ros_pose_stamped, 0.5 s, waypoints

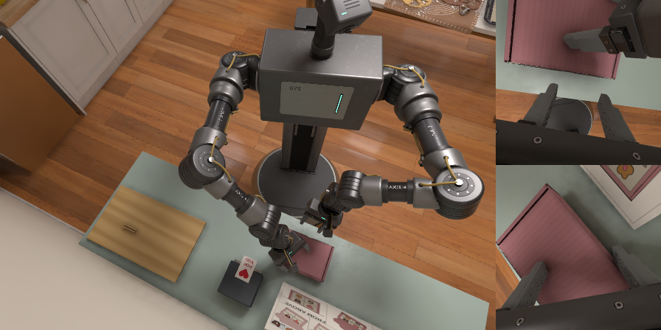R 574 9 55, 11 38 -92, 73 -65 -19, 91. L 462 49 98, 19 -27 -94, -28 -94 21, 56. Base. Camera 768 -51 1181, -42 -13 -90, -16 98 -7
right_pose: {position: {x: 0.5735, y: 0.0090, z: 0.0547}, orientation: {x: -0.900, y: -0.384, z: -0.128, w: 0.159}}
right_gripper: {position: 0.0909}
left_pose: {position: {x: 0.4616, y: 0.0488, z: 0.0979}, orientation: {x: 0.977, y: -0.130, z: 0.114, w: 0.124}}
left_gripper: {position: 0.0559}
base: {forward: 0.0000, left: 0.0000, turn_left: 0.000}

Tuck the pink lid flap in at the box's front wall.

right_pose: {position: {x: 0.5744, y: 0.0084, z: 0.0533}, orientation: {x: -0.902, y: -0.386, z: -0.126, w: 0.149}}
left_pose: {position: {x: 0.4619, y: 0.0482, z: 0.1013}, orientation: {x: 0.977, y: -0.129, z: 0.115, w: 0.123}}
